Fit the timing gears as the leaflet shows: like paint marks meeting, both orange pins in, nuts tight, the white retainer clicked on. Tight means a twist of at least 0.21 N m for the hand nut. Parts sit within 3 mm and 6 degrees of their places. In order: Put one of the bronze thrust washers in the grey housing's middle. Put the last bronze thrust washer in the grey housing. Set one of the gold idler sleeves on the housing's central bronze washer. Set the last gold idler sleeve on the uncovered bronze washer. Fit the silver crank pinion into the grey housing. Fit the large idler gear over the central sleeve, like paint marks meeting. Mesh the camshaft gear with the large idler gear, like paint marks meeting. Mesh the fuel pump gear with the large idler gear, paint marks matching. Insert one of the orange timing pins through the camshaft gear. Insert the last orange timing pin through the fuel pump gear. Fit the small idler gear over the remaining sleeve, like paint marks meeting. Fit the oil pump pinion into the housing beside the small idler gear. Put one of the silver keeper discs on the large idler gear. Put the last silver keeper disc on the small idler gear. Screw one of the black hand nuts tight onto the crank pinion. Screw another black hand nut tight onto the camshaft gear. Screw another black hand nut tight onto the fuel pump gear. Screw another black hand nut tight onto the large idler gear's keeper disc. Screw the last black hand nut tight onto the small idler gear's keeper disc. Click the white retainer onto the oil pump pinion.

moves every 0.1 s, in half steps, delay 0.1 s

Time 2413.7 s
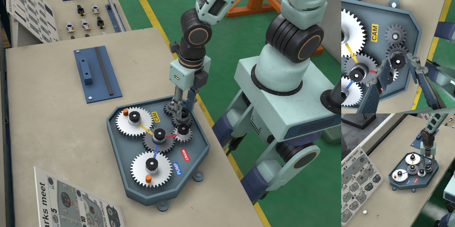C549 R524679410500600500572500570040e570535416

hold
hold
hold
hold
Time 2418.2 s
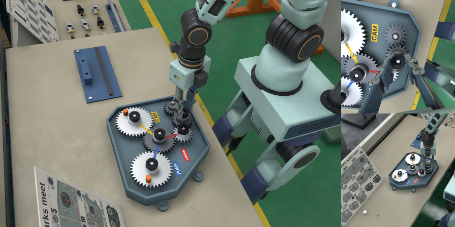C549 R524679410500600500572500570031e570535416

hold
hold
hold
R500500500500500500514
R500500500500500500509
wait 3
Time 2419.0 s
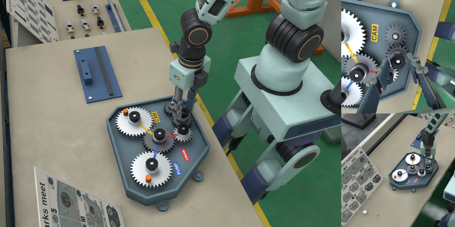C549 R524679410500600500572500570041e570535416

hold
hold
hold
R500500500500500500478
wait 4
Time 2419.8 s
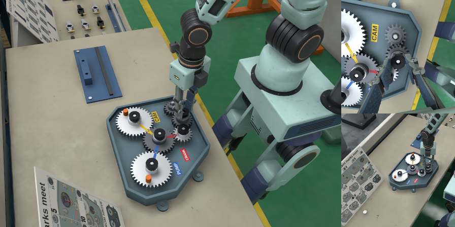C549 R524679410500600500572500570032e570535416

hold
hold
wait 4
R500500500500500500515
R500500500500500500509
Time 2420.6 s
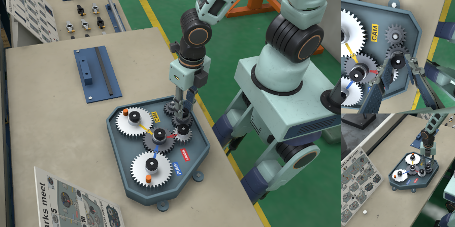C549 R524679410500600500572500570031e570535416

hold
hold
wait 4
R500500500500500500478
hold
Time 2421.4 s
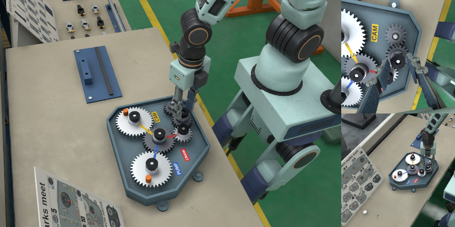C549 R524679410500600500572500570041e570535416

hold
hold
hold
hold
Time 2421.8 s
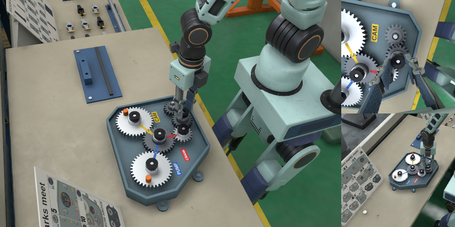C549 R524679410500600500572500570032e570535416

hold
hold
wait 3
R500500500500500500514
R500500500500500500509
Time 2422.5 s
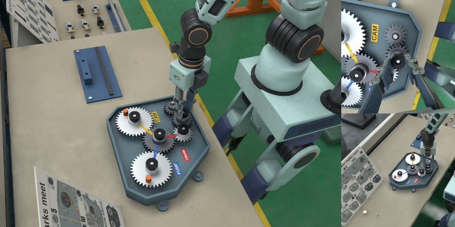C549 R524679410500600500572500570031e570535416

hold
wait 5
R500500500500500500478
hold
hold
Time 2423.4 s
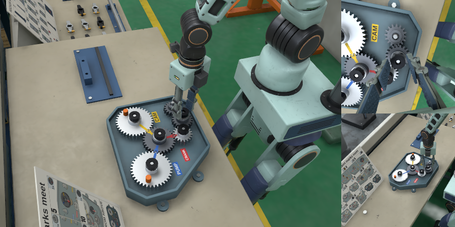C549 R524679410500600500572500570041e570535416

hold
hold
hold
hold
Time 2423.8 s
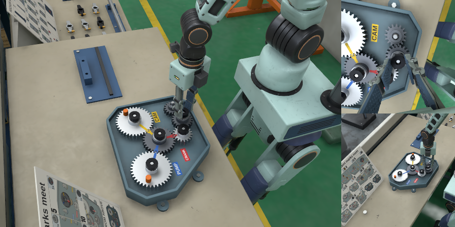C549 R524679410500600500572500570032e570535416

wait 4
R500500500500500500514
R500500500500500500509
hold
hold
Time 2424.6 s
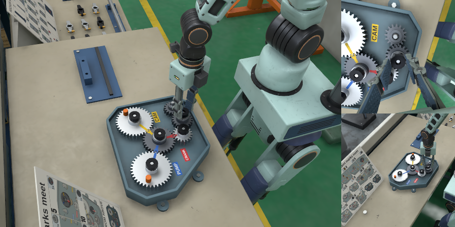C549 R524679410500600500572500570040e570535416

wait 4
R500500500500500500478
hold
hold
hold
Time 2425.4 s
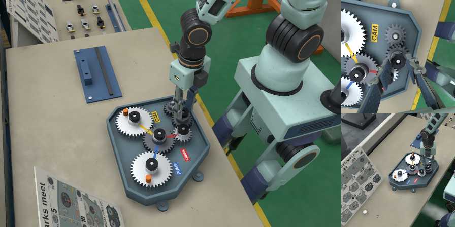C549 R524679410500600500572500570033e570535416

hold
hold
hold
hold
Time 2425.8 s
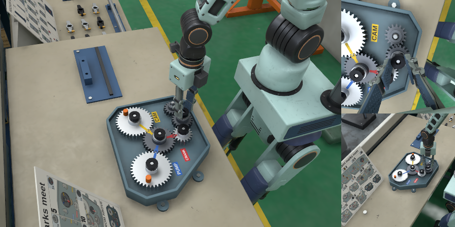C549 R524679410500600500572500570031e570535416

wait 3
R500500500500500500514
R500500500500500500509
hold
hold
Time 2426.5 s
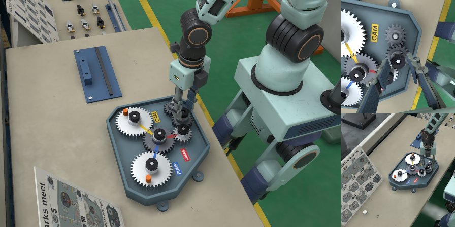C549 R524679410500600500572500570040e570535416

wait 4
R500500500500500500478
hold
hold
hold
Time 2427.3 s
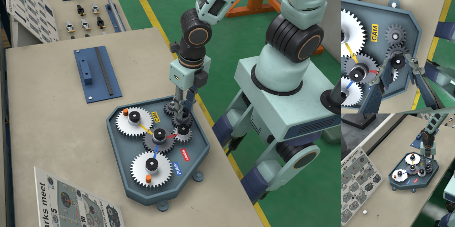C549 R524679410500600500572500570032e570535416

hold
hold
hold
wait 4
R500500500500500500514
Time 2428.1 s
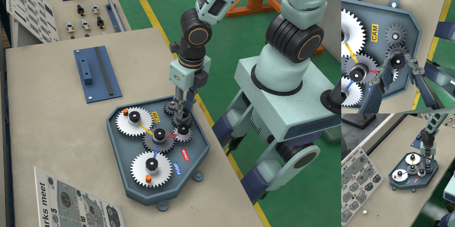C549 R524679410500600500572500570031e570535416

R500500500500500500509
hold
hold
hold
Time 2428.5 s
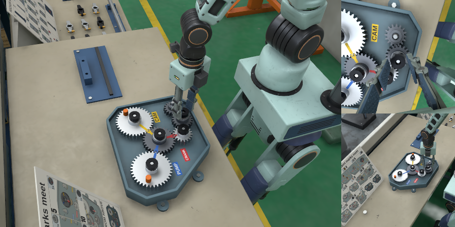C549 R524679410500600500572500570040e570535416

hold
hold
hold
R500500500500500500478
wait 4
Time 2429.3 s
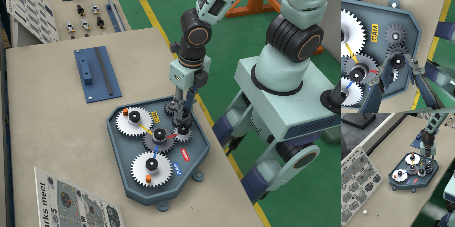C549 R524679410500600500572500570032e570535416

hold
hold
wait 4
R500500500500500500515
R500500500500500500509
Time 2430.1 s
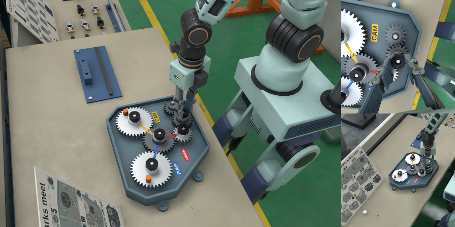C549 R524679410500600500572500570031e570535416

hold
hold
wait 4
R500500500500500500478
hold
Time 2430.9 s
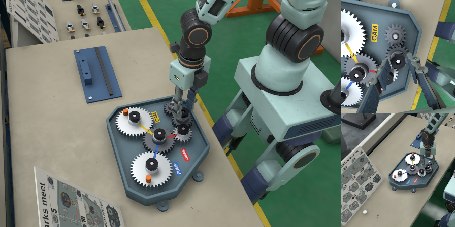C549 R524679410500600500572500570041e570535416

hold
hold
hold
hold
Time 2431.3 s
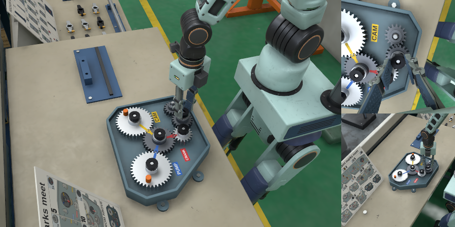C549 R524679410500600500572500570032e570535416

hold
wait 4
R500500500500500500515
R500500500500500500509
hold
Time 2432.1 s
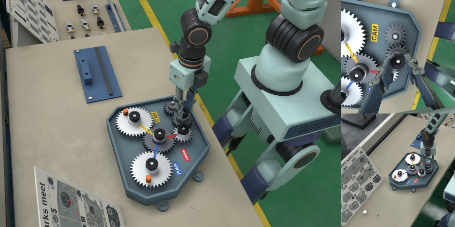C549 R524679410500600500572500570032e570535416

hold
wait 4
R500500500500500500478
hold
hold
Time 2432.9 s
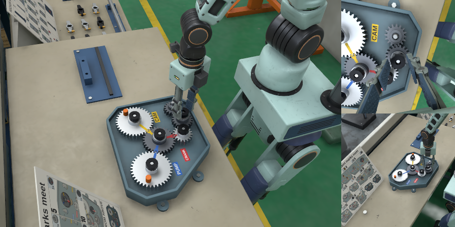C549 R524679410500600500572500570038e570535416

hold
hold
hold
hold
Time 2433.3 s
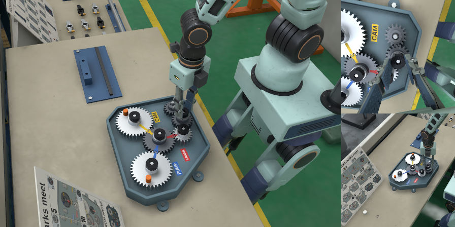C549 R524679410500600500572500570031e570535416

hold
hold
hold
hold
R500500500500500500515
R500500500500500500509
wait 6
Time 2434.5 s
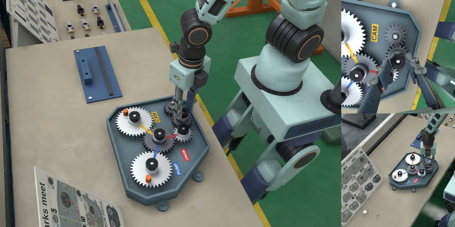C549 R524679410500600500572500570041e570535416

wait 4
R500500500500500500478
hold
hold
hold
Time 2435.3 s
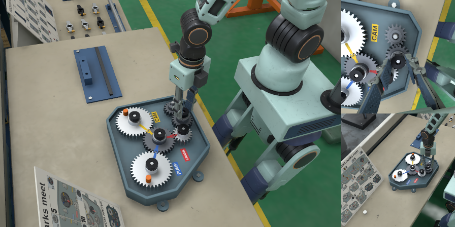C549 R524679410500600500572500570032e570535416

hold
hold
hold
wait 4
R500500500500500500514
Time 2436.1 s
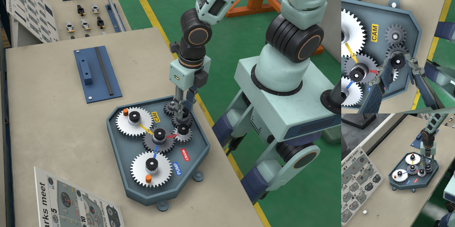C549 R524679410500600500572500570031e570535416

R500500500500500500509
hold
hold
hold
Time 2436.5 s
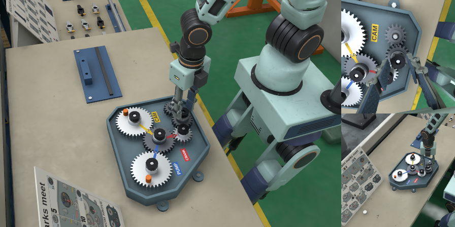C549 R524679410500600500572500570041e570535416

hold
hold
hold
R500500500500500500478
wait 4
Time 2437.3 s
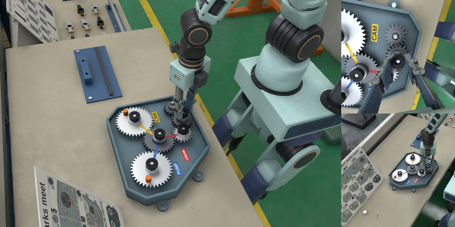C549 R524679410500600500572500570032e570535416

hold
hold
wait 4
R500500500500500500514
R500500500500500500509
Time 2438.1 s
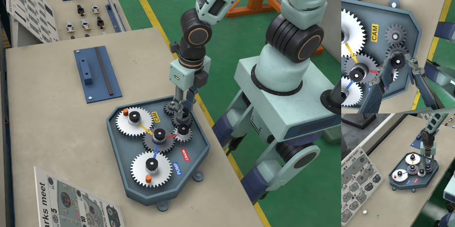C549 R524679410500600500572500570031e570535416

hold
hold
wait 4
R500500500500500500478
hold
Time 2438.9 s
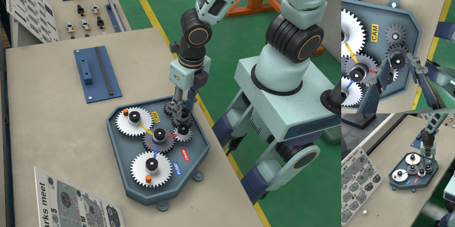C549 R524679410500600500572500570041e570535416

hold
hold
hold
hold
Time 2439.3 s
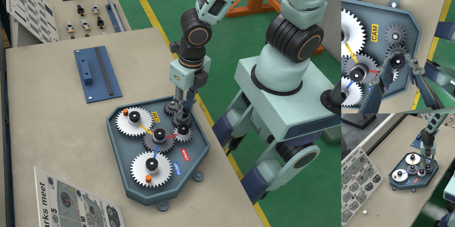C549 R524679410500600500572500570032e570535416

hold
hold
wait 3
R500500500500500500515
R500500500500500500509
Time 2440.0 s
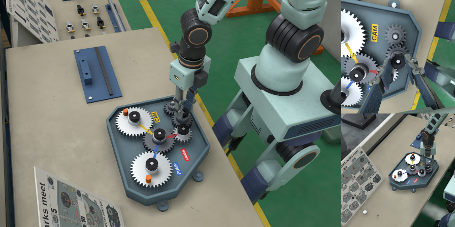C549 R524679410500600500572500570031e570535416

hold
hold
hold
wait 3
R500500500500500500478
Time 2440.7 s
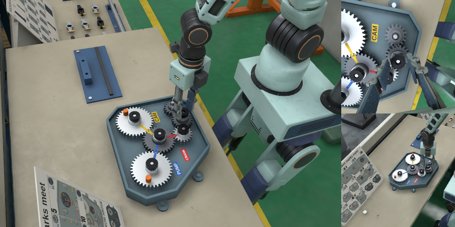C549 R524679410500600500572500570040e570535416

hold
hold
hold
hold
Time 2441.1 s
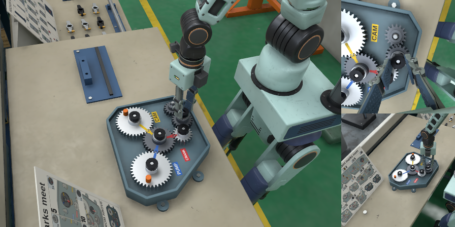C549 R524679410500600500572500570032e570535416

hold
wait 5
R500500500500500500514
R500500500500500500509
hold
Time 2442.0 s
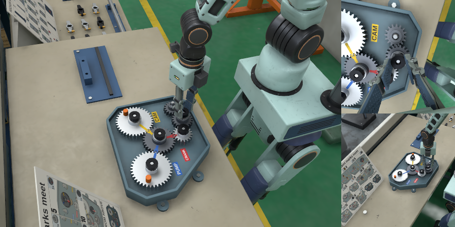C549 R524679410500600500572500570032e570535416

hold
hold
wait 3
R500500500500500500478
hold
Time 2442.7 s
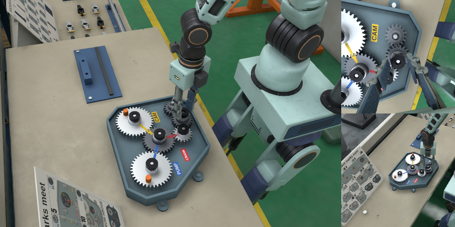C549 R524679410500600500572500570041e570535416

hold
hold
hold
hold
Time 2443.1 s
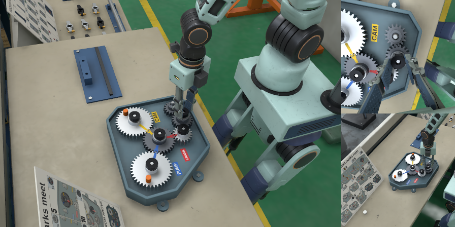C549 R524679410500600500572500570032e570535416

hold
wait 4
R500500500500500500515
R500500500500500500509
hold
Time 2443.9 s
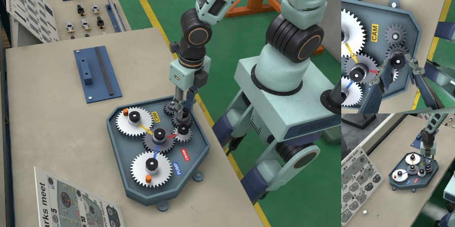C549 R524679410500600500572500570035e570535416

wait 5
R500500500500500500478
hold
hold
hold
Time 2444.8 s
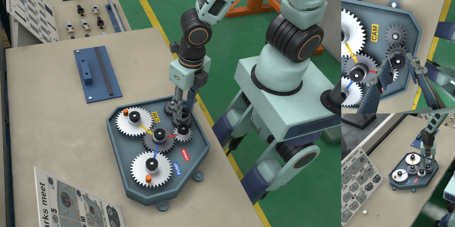C549 R524679410500600500572500570035e570535416

hold
hold
hold
hold
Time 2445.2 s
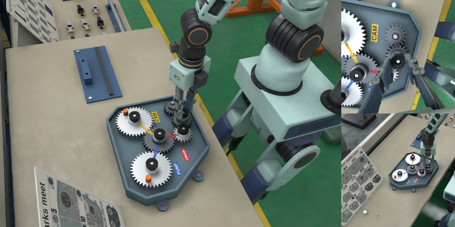C549 R524679410500600500572500570031e570535416

hold
hold
hold
R500500500500500500514
R500500500500500500509
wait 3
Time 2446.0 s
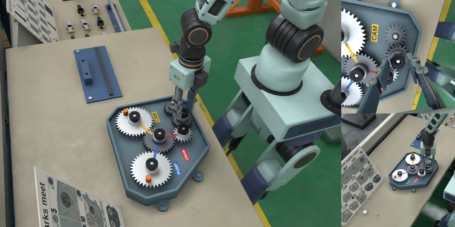C549 R524679410500600500572500570041e570535416

hold
hold
hold
R500500500500500500478
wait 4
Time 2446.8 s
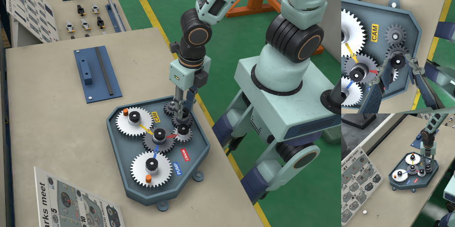C549 R524679410500600500572500570032e570535416

hold
hold
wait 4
R500500500500500500514
R500500500500500500509
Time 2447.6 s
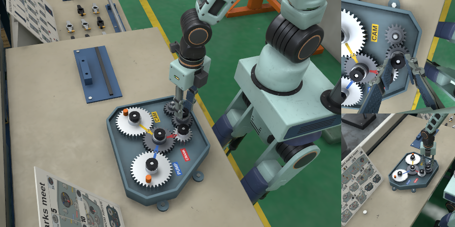C549 R524679410500600500572500570031e570535416

hold
hold
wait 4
R500500500500500500478
hold
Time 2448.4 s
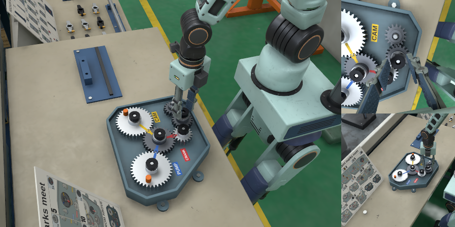C549 R524679410500600500572500570040e570535416

hold
hold
hold
hold
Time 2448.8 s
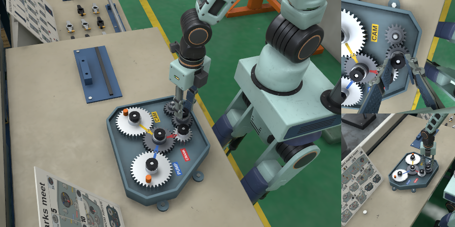C549 R524679410500600500572500570032e570535416

hold
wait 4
R500500500500500500514
R500500500500500500509
hold
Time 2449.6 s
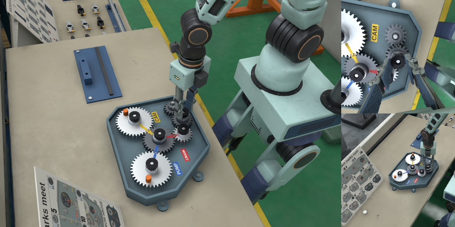C549 R524679410500600500572500570034e570535416

hold
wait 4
R500500500500500500478
hold
hold
